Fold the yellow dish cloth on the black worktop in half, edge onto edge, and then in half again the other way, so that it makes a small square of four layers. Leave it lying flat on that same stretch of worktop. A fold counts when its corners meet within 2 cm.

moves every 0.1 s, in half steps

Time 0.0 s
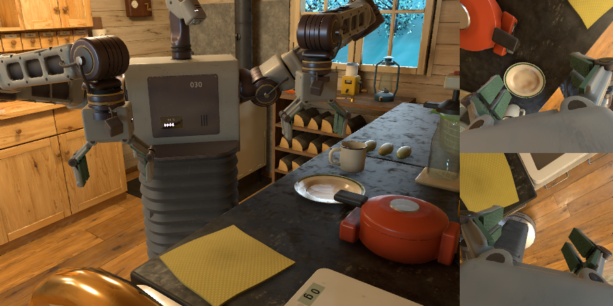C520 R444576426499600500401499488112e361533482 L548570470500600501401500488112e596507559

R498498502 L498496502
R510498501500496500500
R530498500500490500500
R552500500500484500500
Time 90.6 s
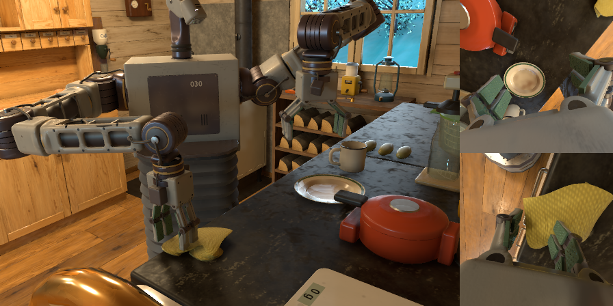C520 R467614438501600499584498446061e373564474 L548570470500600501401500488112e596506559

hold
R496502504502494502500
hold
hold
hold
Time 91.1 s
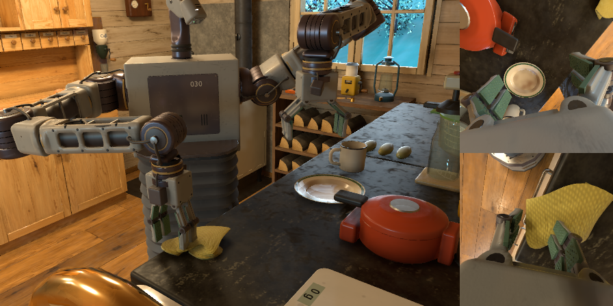C520 R467614438501600500586499450060e372564474 L548570470500600501401500488112e596506559

R489502507
R483502513
R481502517
R479500517
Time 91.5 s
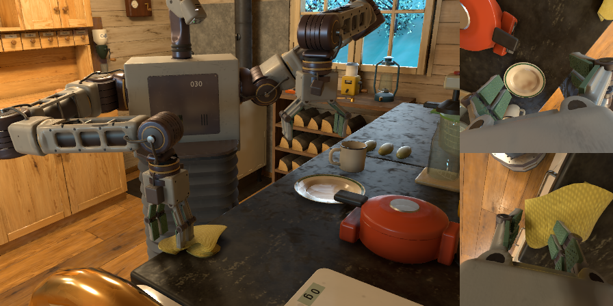C520 R465614440501600500586499450061e370564475 L548570470500600501401500488112e596506559

R483494513
R489484507
R494468506
R495454512498502500504
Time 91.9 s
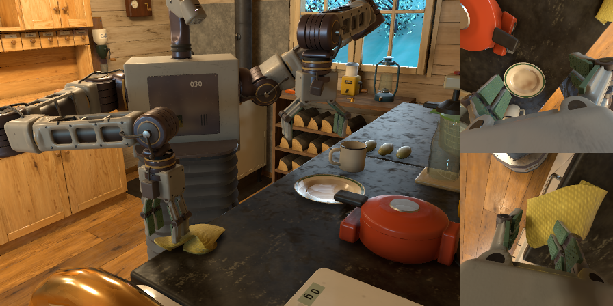C520 R463611441500600500587500450060e368563475 L548570470500600501401500488112e596506559

R506452534491506489500
R512458557485510479507e463494515
R496472554482510473500e436500530
R475490536480508471504
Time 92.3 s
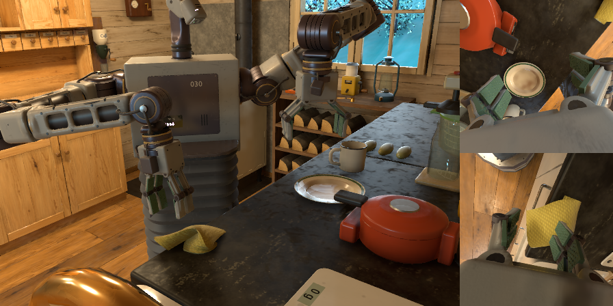C520 R464603450513599489582483446068e359561479 L548570470500600501401500488112e596507559

R466502526480508469500
R466510522480508469503
R473516520480506469500
R477518520478504468500
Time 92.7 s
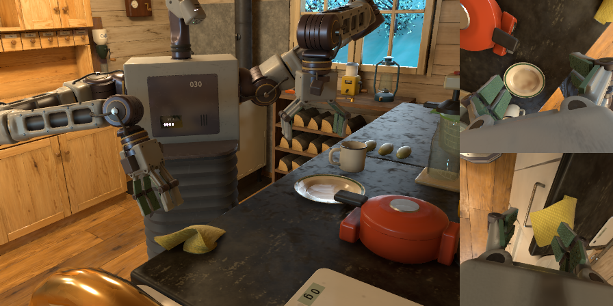C520 R457605455535589473572455446075e339566493 L548570470500600501401500488112e596507558

R481520517478502468500
R485522513478502468500
R489522509478500470500
R492522505476500470500
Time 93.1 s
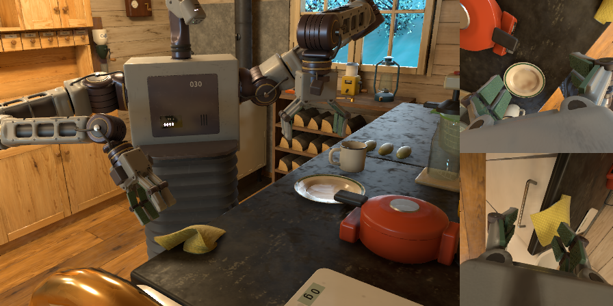C520 R454610458554573458558432455075e326570509 L548570470500600501401500488112e596507558

R494522504478500470500
R498522504478500472500
R500518502480500475500
R500514500483500479500
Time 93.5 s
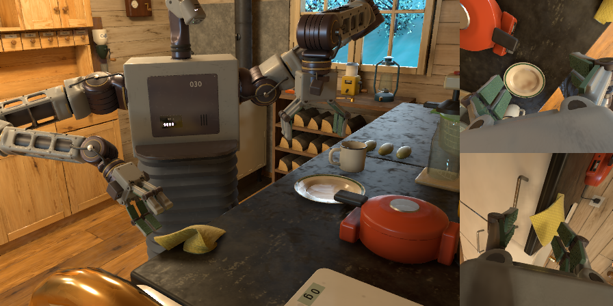C520 R453615458568552448541415468075e320573521 L548570470500600501401500488112e596507558

R500512498485500481500
R502510498485500481500
R504510500485500483500
R504510498487500485500
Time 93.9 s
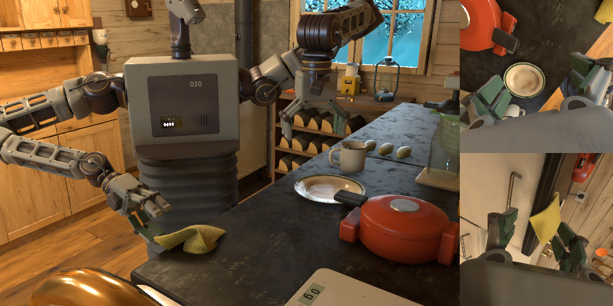C520 R454618458574536443529407478075e319578525 L548570470500600501401500488112e596507558

R502508498489500485500
R502504500493500489500
hold
R500496502498502500500
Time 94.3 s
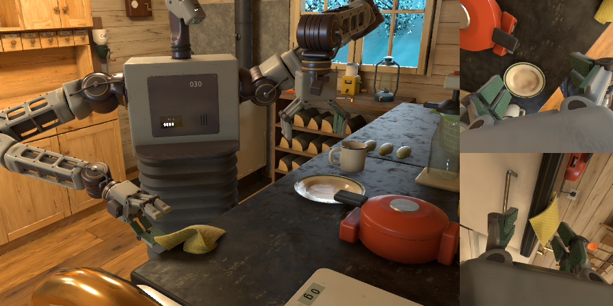C520 R454620458576528442522404483075e319582528 L548570470500600501401500488112e596507558

hold
R500498502
hold
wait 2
R500498500
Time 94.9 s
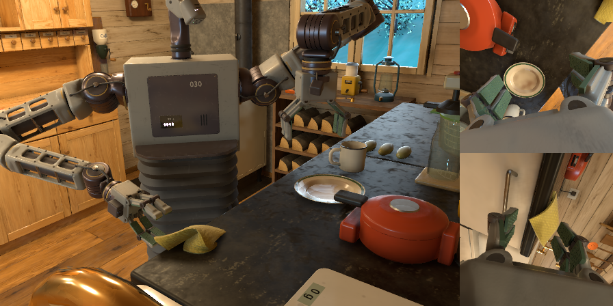C520 R455620458576528441522404483075e319583528 L548570470500600501401500488112e596507558

hold
hold
hold
R506498498495500492500
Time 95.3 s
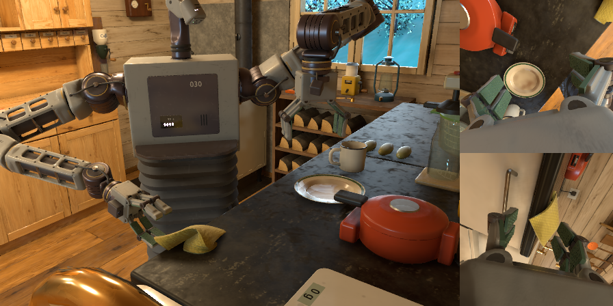C520 R455620457576527441521404484075e319583528 L548570470500600501401500488112e596507558

R512498495489500485500
R521498491487498483500e519556509
R529496480485500483500
R534496474487500485500
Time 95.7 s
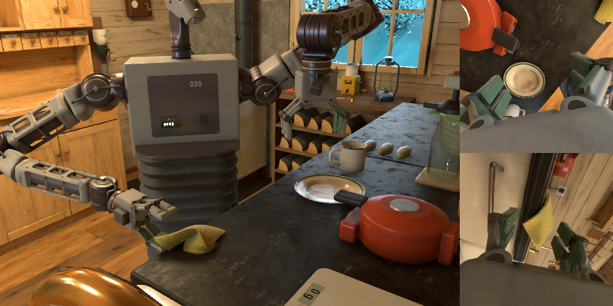C520 R460620454579511439509401493075e324595530 L548570470500600501401500488112e596506558

R532494476493500489500
R525492482
R517492489
R506494496
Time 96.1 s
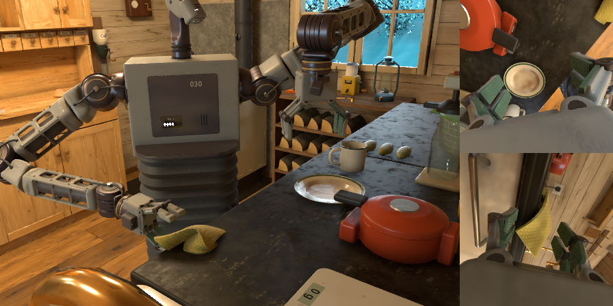C520 R465619450579507439505400496075e329603527 L548570470500600501401500488112e596506558

R502494500
hold
hold
R496492504500500500488
R496488506500500500472
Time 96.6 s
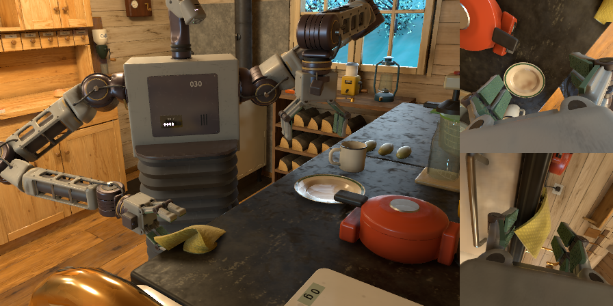C520 R465618450579507439505400495074e329602526 L548570470500600501401500488112e596506558

R496486506
R496488504498500500469
R498490502
R500494500500500500478
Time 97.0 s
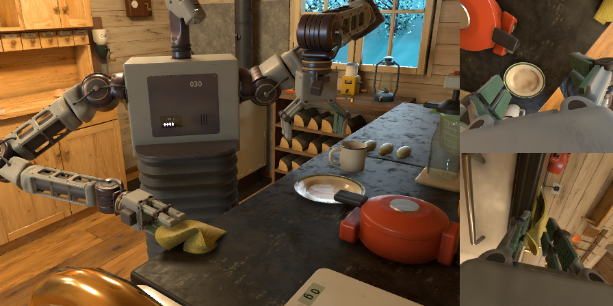C520 R465616450579507439505400496031e328601526 L548570470500600501401500488112e596506558

R502496500
R502498500
hold
hold
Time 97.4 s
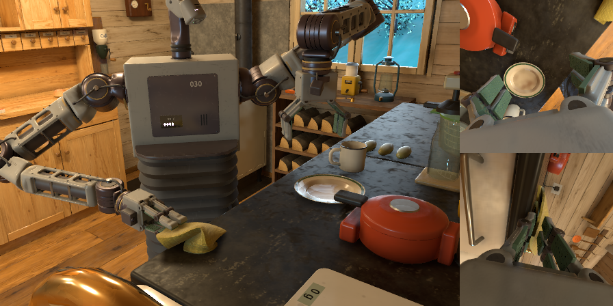C520 R465616450579507439505400496016e328601526 L548570470500600501401500488112e596506558

R498498502500500500484
hold
hold
hold
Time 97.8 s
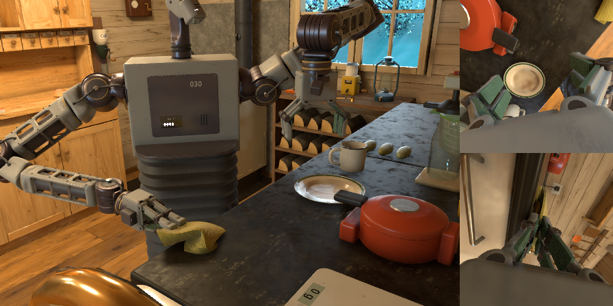C520 R465616450579507439506400495006e328601526 L548570470500600501401500488112e596506558

R500496502
R500486502
R500476500502500502500
R502466500506500506500
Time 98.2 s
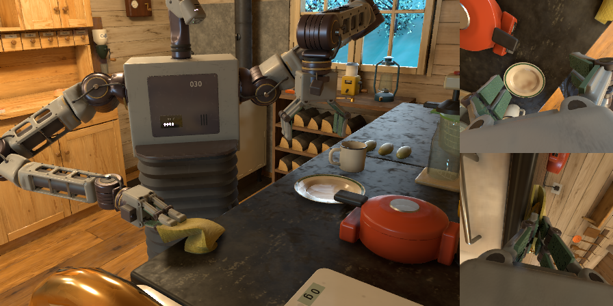C520 R465613450579509439507400494006e328598524 L548570470500600501401500488112e596506558

R504462498507500511500e495452462
R504462498507500513500e496458468
R502476502505500508500
R500490504
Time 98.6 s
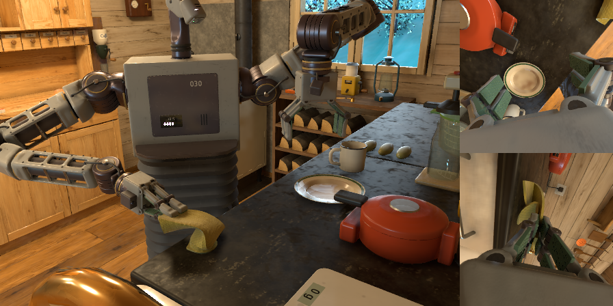C520 R466607449578517440514402489006e327589517 L548570470500600501401500488112e596506558

hold
hold
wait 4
R500482498506506502500
R502466496510512507500
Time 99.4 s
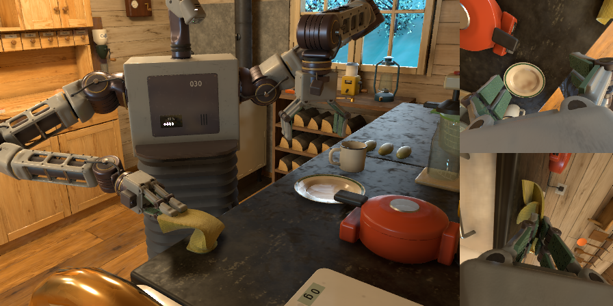C520 R466606449577518438513402488006e327588516 L548570470500600501401500488112e596506558

R504456496511514509500
R506446494514514507500
R511436491515514509500
R513428487515516509500
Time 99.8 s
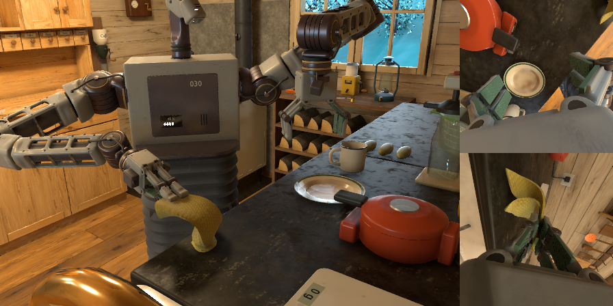C520 R468594447568529433518404477006e330583507 L548570470500600501401500488112e596506558

R515424483515518509500
R517422481515518509500
R520420477515518509500
R522424473515518509500
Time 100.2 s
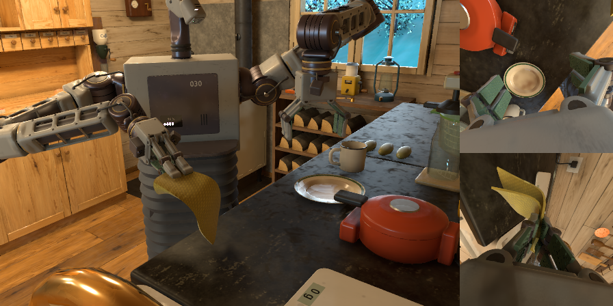C520 R472578442557541429520409463006e342576493 L548570470500600501401500488112e596506558

R526424468515518509500
R529428464515518509500
R531434460515518509500e580448445
R533438456515518509500
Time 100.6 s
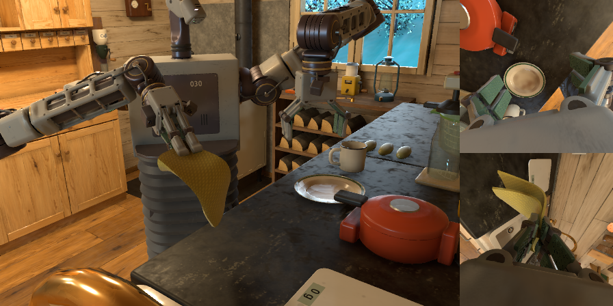C520 R478563433543554428520416450006e359566479 L548570470500600501401500488112e596506558

R537446452515518509500
R540452449516518507500
R540460443514518507500
R540468443513518509500
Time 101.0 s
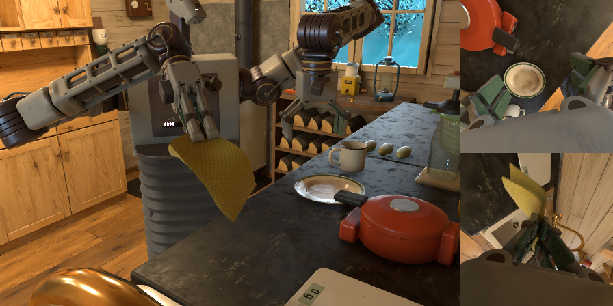C520 R488553421530565430518424437006e379555472 L548570470500600501401500488112e596506558

R540476447513518509500
R536482450512516507500
R531488454512516505500
R525494460512514505500
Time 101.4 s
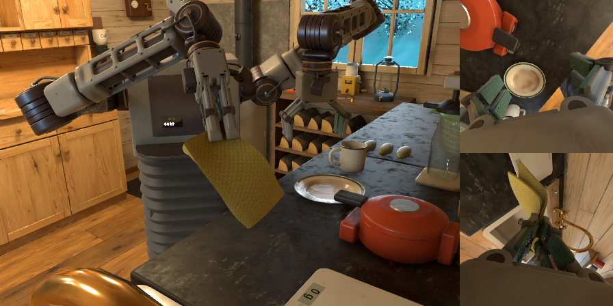C520 R497549410516574435514433427006e398547470 L548570470500600501401500488112e596506558

R520496467510514507500
R514496475508512507500
R507498486506508502500
hold
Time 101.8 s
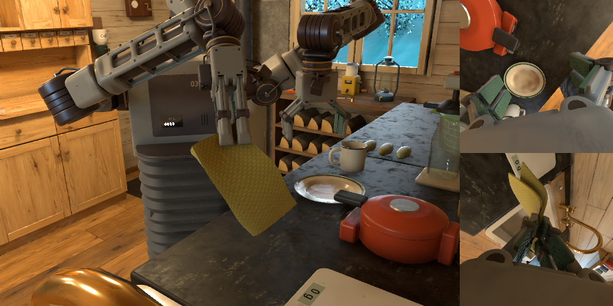C520 R501549405508579439510439422006e409543471 L548570470500600501401500488112e596506558

R494498500
hold
hold
hold
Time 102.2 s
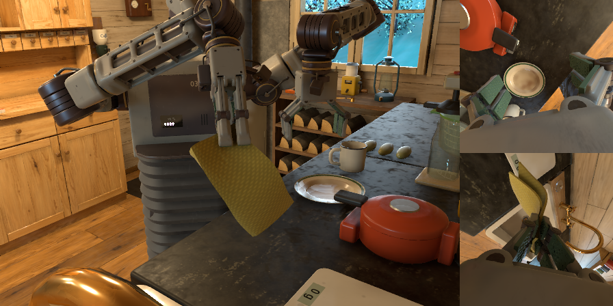C520 R500549404508579439510438422006e409543471 L548570470500600501401500488112e596506558

hold
hold
hold
hold
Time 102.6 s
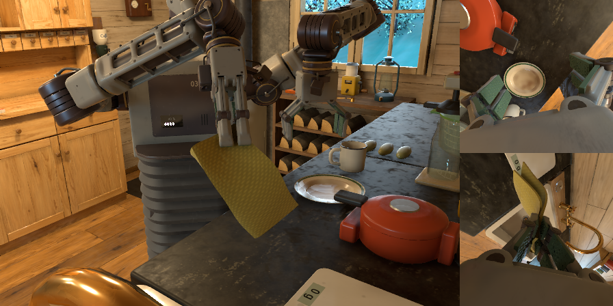C520 R501549404508579439510438422006e409543471 L548570470500600501401500488112e596506559

hold
hold
hold
hold
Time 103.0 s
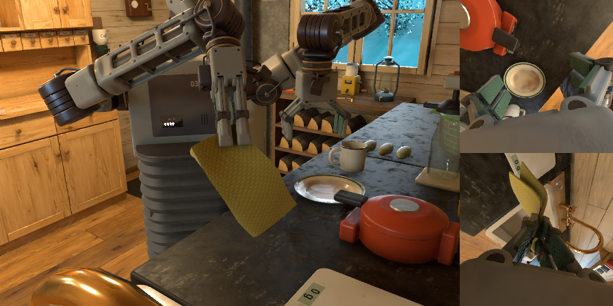C520 R501549404508579439510438422006e409543471 L548570470500600501401500488112e596506558

hold
hold
hold
hold
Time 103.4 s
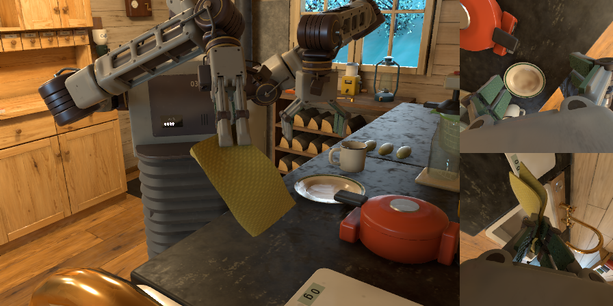C520 R501549404508579439510438422006e409543471 L548570470500600501401500488112e596506558

hold
hold
hold
hold
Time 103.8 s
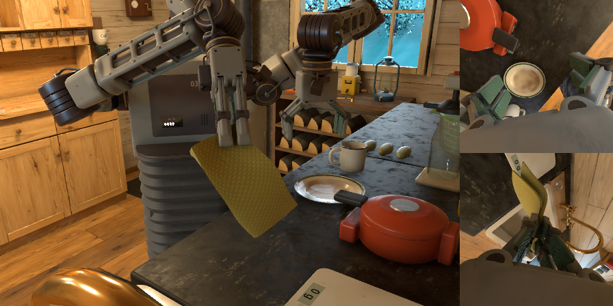C520 R501549404508579439510438422006e409543471 L548570470500600501401500488112e596506558

hold
hold
hold
hold
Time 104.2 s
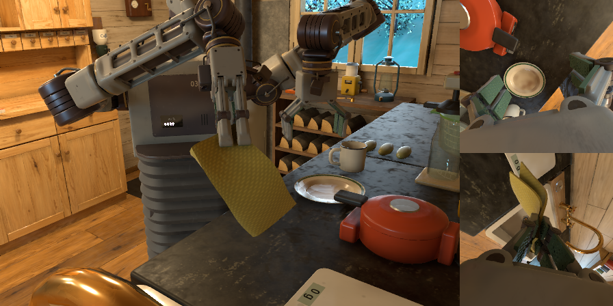C520 R501549404508579439510438422006e409543471 L548570470500600501401500488112e596506558

hold
hold
hold
R497496512512500501500
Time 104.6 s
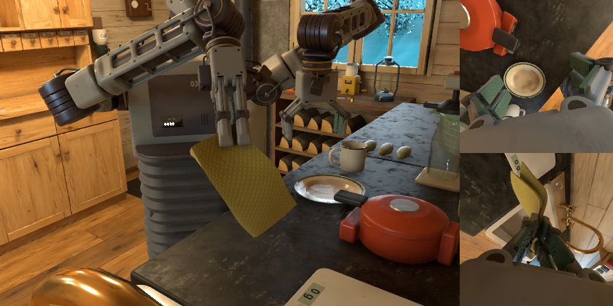C520 R501549404508579439510438422006e409543471 L548570470500600501401500488112e596506558

R495496520524500502500
R494496526530500504500
R494496532532500504500
R494494536534500504500
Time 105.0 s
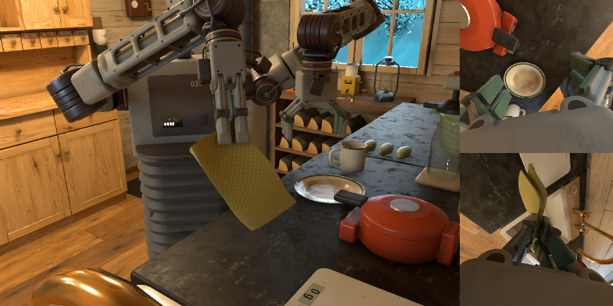C520 R500549409506590457511456411006e414541473 L548570470500600501401500488112e596506558

R494494536534500504500
R494496536534500504500
R494496536534500504500e531472516
R494494536534500504500e531466518
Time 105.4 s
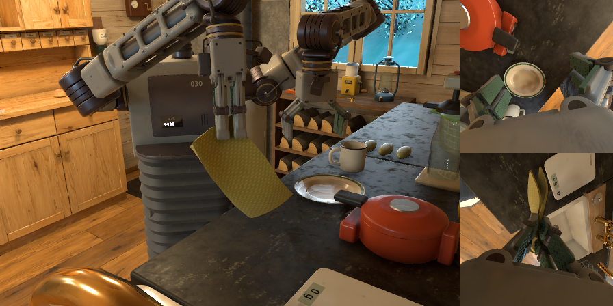C520 R499549417503598481513481403006e420537475 L548570470500600501401500488112e596506558

R492492532532500504500e533468520
R494496526530500504500e539470523
R495496520526500504500e538468525
R495496514514500501500e525478514
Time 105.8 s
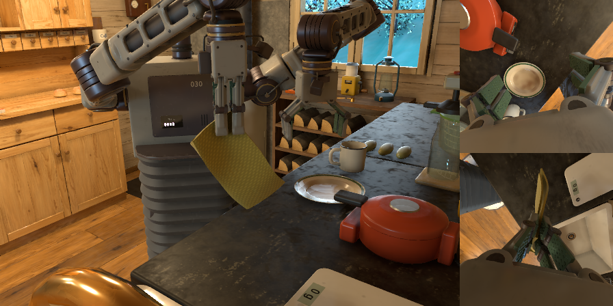C520 R499548422499600503513503401006e427530479 L548570470500600501401500488112e596506558

hold
hold
hold
hold
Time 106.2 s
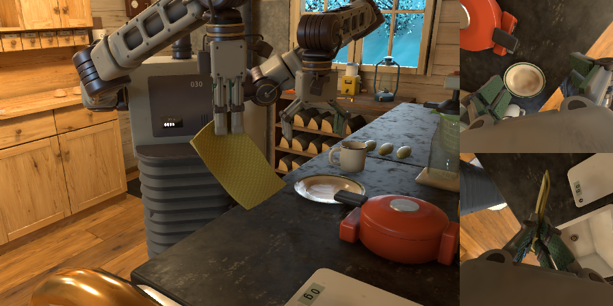C520 R498548422500600505513505401006e426529479 L548570470500600501401500488112e596506558

hold
R496498506502500500500
hold
hold
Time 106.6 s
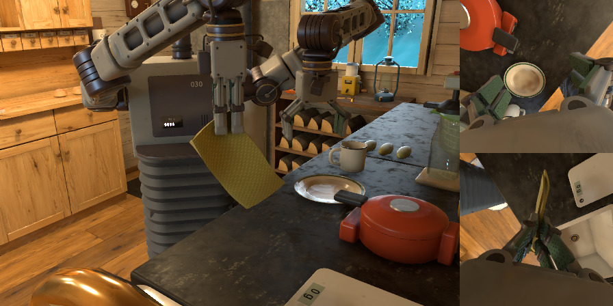C520 R498548422500600505513505401006e427529479 L548570470500600501401500488112e596506559

hold
hold
hold
hold
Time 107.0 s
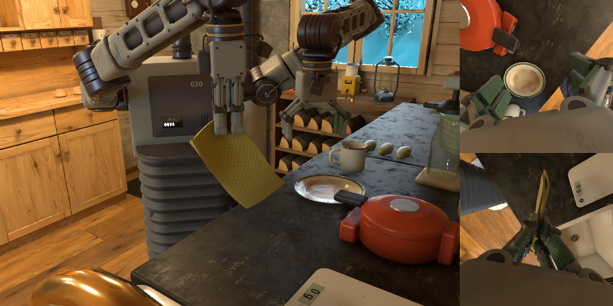C520 R498548422500600505513505401006e427529479 L548570470500600501401500488112e596506559

hold
hold
hold
hold
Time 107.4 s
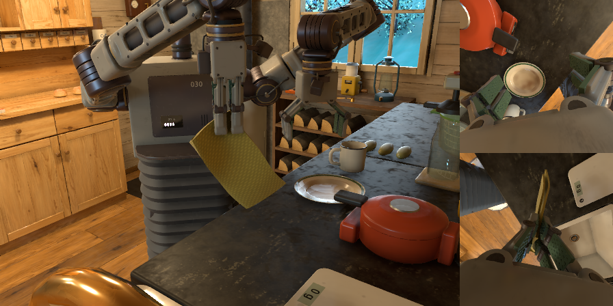C520 R498548422500600505513505401006e427529479 L548570470500600501401500488112e596506559

hold
hold
hold
hold
hold
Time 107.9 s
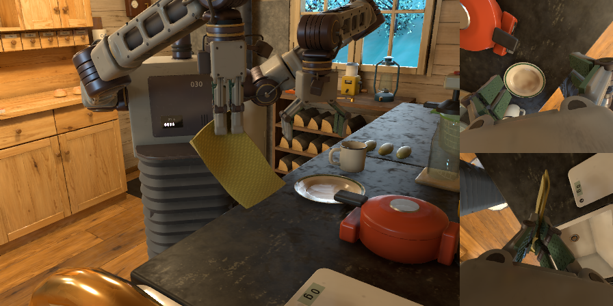C520 R498548422500600505513505401006e427529479 L548570470500600501401500488112e596506559

hold
hold
hold
hold
hold
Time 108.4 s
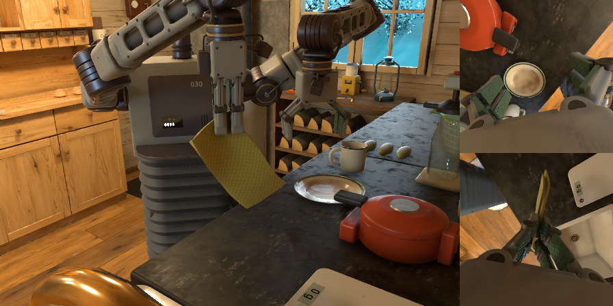C520 R498548422500600505513505401006e427529479 L548570470500600501401500488112e596506559

hold
hold
hold
hold
hold
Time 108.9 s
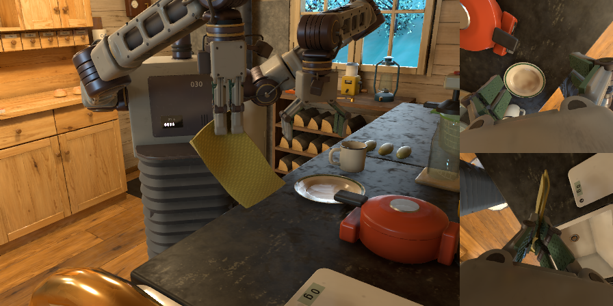C520 R498548422500600505513505401006e427529479 L548570470500600501401500488112e596506559

R497506492490500499500
R500518478480500499500
R500534466474500496500
R501548456470500494500
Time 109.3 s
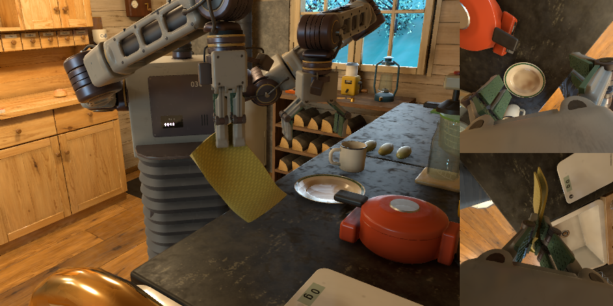C520 R499554416501599490513490401006e422532477 L548570470500600501401500488112e596506558

R503560454468500494500
R503566458468500496500e461532483
R502564472468500496500
R499562488468500496500
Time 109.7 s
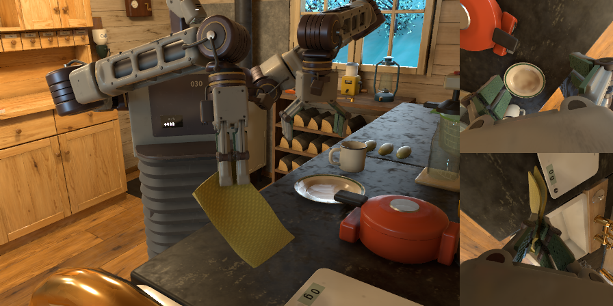C520 R500569408504594467512466407006e412539473 L548570470500600501401500488112e596506559

R495554512470500496500
R494544532472500496500
R491542543472500496500
R490548551472500496500
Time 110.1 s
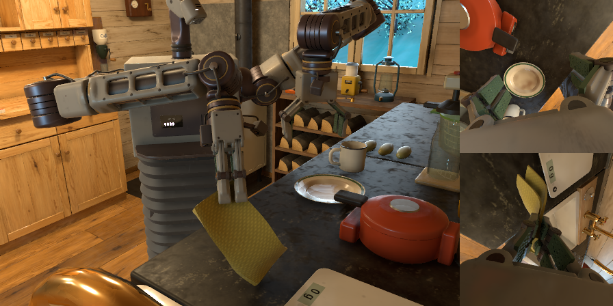C520 R499580414507584446511446417006e400546470 L548570470500600501401500488112e596506559

R490556559472500496500e456520499
R489562567468500496500
R489564569466500496500
R489564573464502496500
